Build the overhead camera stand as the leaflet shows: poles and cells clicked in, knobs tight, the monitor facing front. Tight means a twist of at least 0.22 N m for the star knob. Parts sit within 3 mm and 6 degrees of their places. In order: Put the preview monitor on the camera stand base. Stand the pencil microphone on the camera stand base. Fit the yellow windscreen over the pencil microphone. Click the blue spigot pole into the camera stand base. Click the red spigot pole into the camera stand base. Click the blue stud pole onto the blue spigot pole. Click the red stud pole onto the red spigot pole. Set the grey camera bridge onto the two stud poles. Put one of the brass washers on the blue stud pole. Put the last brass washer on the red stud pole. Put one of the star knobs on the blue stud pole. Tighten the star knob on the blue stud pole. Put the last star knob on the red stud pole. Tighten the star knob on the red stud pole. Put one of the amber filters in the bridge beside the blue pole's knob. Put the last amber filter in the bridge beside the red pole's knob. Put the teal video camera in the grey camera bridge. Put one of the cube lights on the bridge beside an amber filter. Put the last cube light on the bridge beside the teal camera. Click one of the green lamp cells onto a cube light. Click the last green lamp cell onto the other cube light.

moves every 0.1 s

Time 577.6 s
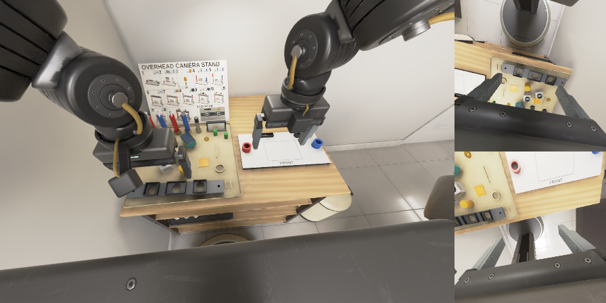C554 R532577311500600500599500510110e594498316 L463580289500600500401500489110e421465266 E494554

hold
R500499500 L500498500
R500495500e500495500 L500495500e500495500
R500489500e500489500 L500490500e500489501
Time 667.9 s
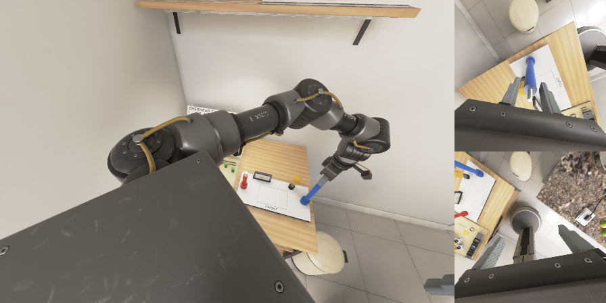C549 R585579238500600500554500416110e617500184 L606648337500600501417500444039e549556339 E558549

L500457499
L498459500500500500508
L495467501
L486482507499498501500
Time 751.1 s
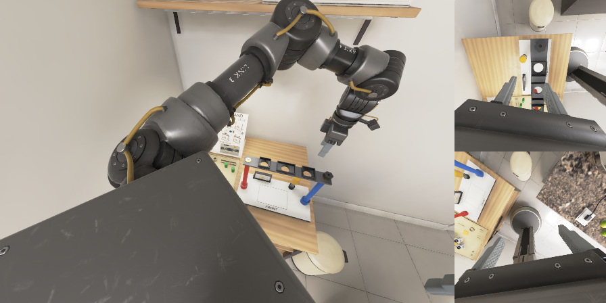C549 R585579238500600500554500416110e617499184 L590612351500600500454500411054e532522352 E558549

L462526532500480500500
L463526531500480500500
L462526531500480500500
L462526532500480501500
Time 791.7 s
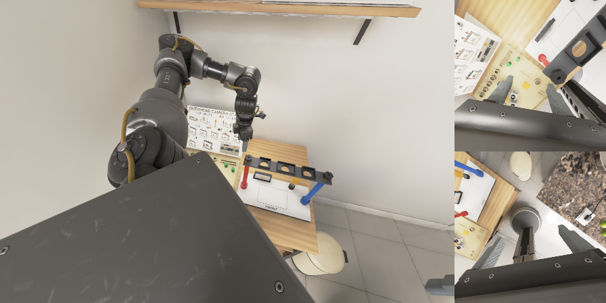C549 R585579237500600500554500416110e617499184 L516633377500600499522499402068e460542382 E558549

L481540528501480500500
L481540523501481499500
L479540516501481499500
L477539509501480500500
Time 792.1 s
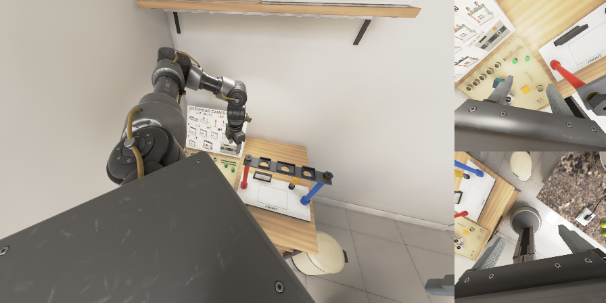C549 R585579237500600500554500416110e617499184 L507650386500600500548499412068e455551382 E558549

L475538502501480500500e486521497
L474538496500481500500e483523496
L472538489500481500500e484519496
L471537483500480500500
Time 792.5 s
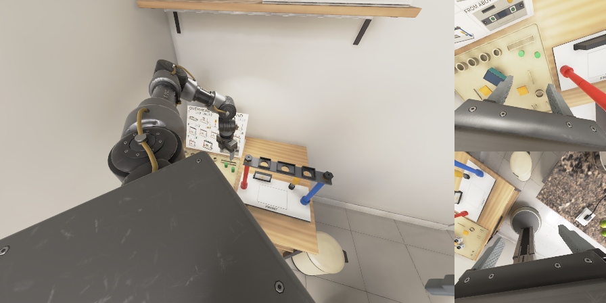C549 R585579238500600500554500416110e617499184 L497666385499600500570500429068e449559381 E558549

L470537477500480499500
L469537473500480499500
L468536470500481500500
L469535470500481500500
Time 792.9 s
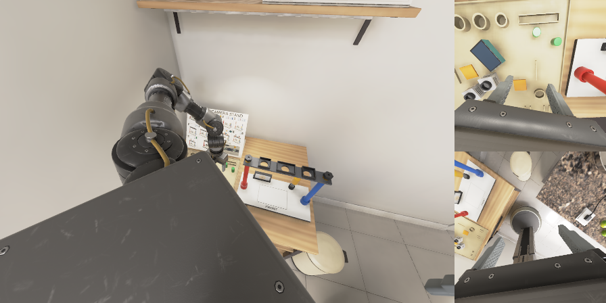C549 R585579237500600500554500416110e617499184 L484682375500600500588500452068e444565379 E558549

L470535471500481500500
L471534473500482500500
L478530479500487500500
L486526487500492499500e500518496
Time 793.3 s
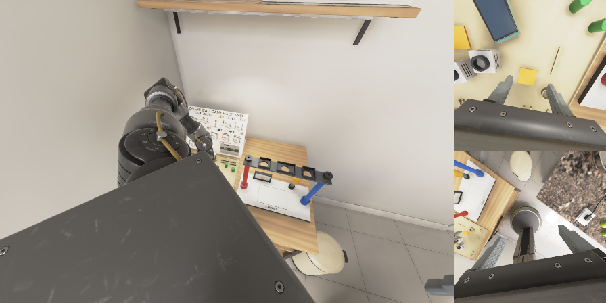C549 R585579238500600500554500416110e617499184 L473695364499600500597501474068e443572377 E558549

L493519494500496499500e500514497
Le499507498
hold
hold
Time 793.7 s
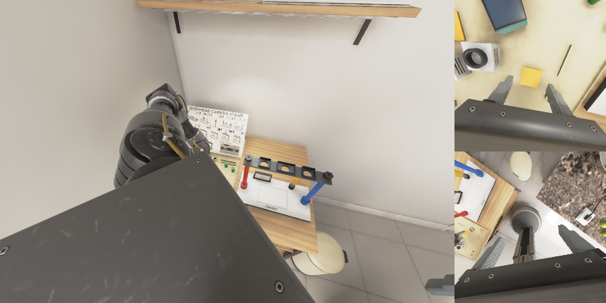C549 R585579238500600500554500416110e617499184 L471700363500600500598500478068e443576376 E558549

hold
L501509500
L501518501500501500500
L501521500
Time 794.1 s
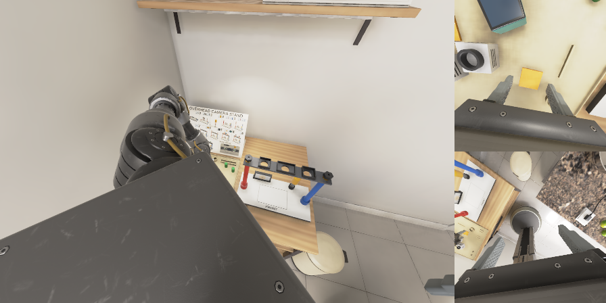C549 R585579238500600500554500416110e617499185 L472704363500600499597500477068e445578377 E558549

L500517500
L500509500
L500503500
hold
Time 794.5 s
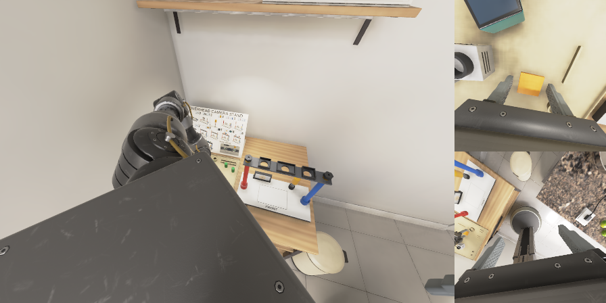C549 R585579237500600500554500416110e617499184 L472708363500600500597500477068e447582376 E558549

L500500500501500500460
L500500500500500500460
L500500500500500500460
L500500500500500500460
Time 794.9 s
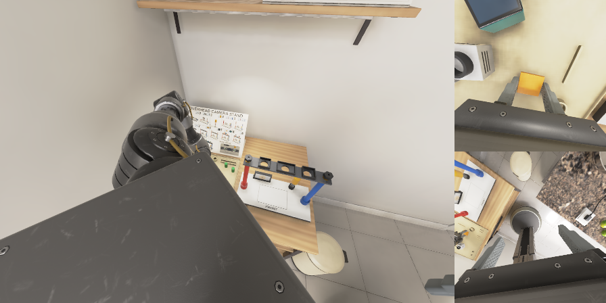C549 R585579237500600500554500416110e617499184 L472709363500600500597500477045e447582376 E558549

L500499500500500500490
L500499499500500500490
L500498500500500500490
L500493500
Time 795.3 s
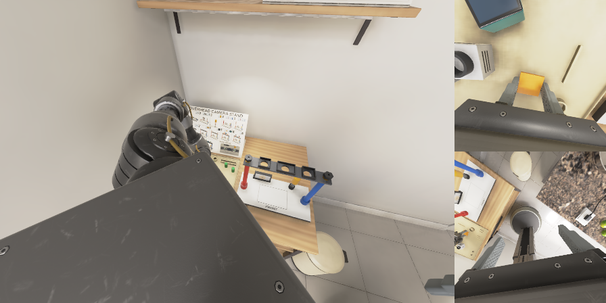C549 R585579238500600500554500416110e617499184 L472708363500600500597500477045e447582376 E558549

L500487500
L500489500
hold
hold
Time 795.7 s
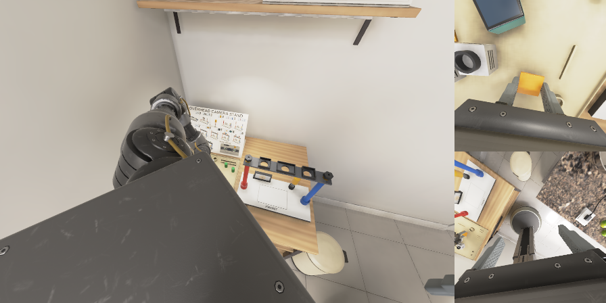C549 R585579238500600500554500416110e617499185 L472705363500600500597500477045e445579376 E558549

hold
hold
hold
hold
L504488493
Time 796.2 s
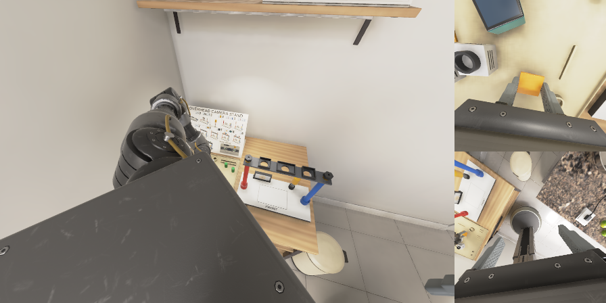C549 R585579237500600500554500416110e617499184 L472705363500600500597500477045e445579376 E558549

L510477484
L519472472500501500500
L526474462e515498504
L530475457
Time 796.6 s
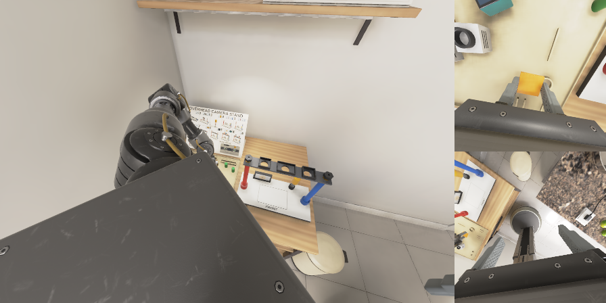C549 R585579238500600500554500416110e617499185 L479695353500600500597500476045e446576377 E558549

L531475456
L530475457
L530475457
L530475457e565510501
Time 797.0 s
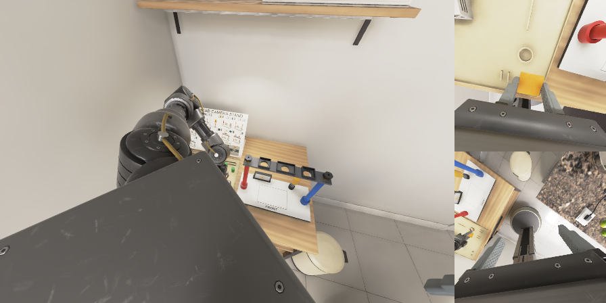C549 R585579237500600500554500416110e617499185 L491684335501600500597499476045e460580379 E558549

L532474458500501501500e578509497
L535473462e586503491
L537472465e589496485
L539471471e586485479
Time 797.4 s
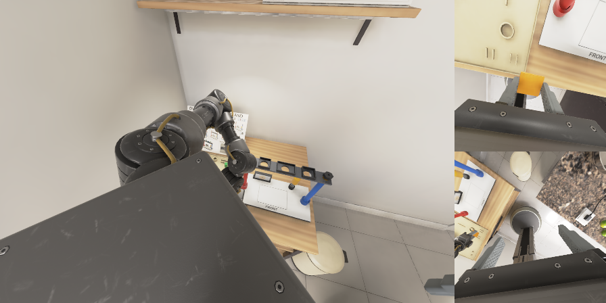C549 R585579238500600500554500416110e617499185 L505673319500600500597500475045e493581376 E558549

L542470477e576476477
L545469484
L547469490500501500500
L548470498
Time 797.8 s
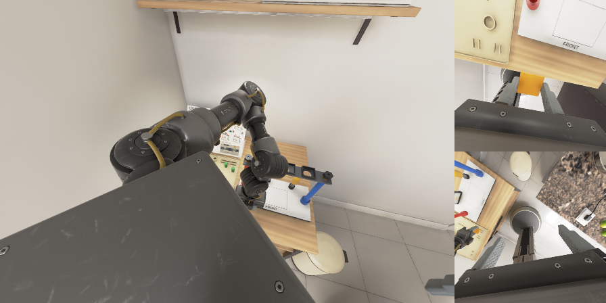C549 R585578238500600500554500416110e617499185 L523660313500600500597500475045e518569368 E558549

L549471505
L549472512
L548473517e505462498
L547474522e504459497
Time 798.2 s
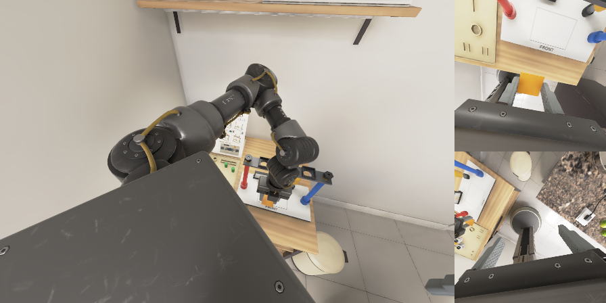C549 R585578237500600500554500416110e617499184 L543649316500600500597500474045e522555367 E558549

L547475525e503466496
L546476526500501500500
L546476526
L545476527
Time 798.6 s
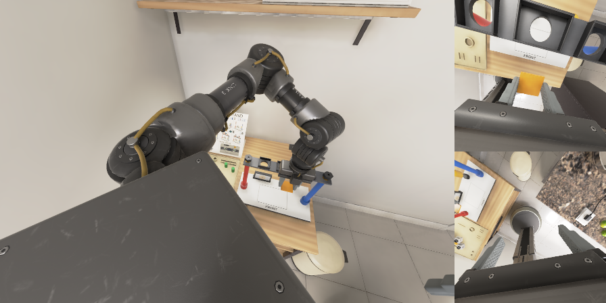C549 R585579238500600500554500416110e617499185 L562639327499600500596501473045e524543365 E558549

L545477527
L544478526
L542480524e516485484
L534492520501501499500
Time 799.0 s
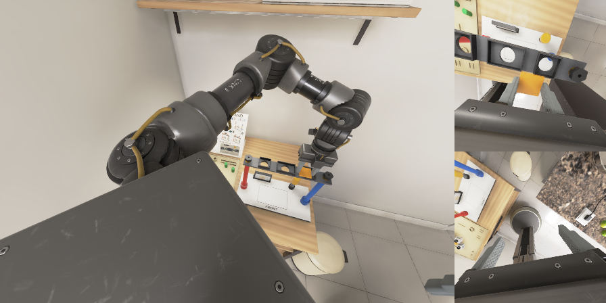C549 R585579237500600500554500416110e617499184 L580630338499600499596501473045e529538360 E558549

L526505515
L515516509
L506519505
L501514502
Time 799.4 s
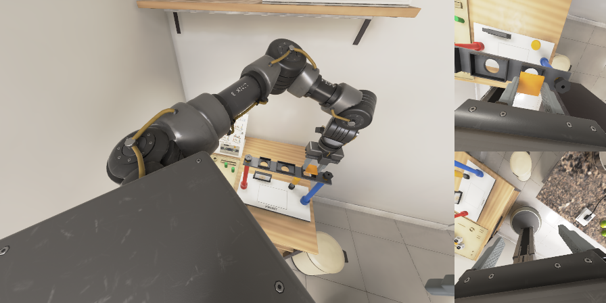C549 R585579238500600500554500416110e617499185 L587634342500600500596500473045e533541357 E558549

hold
hold
hold
hold
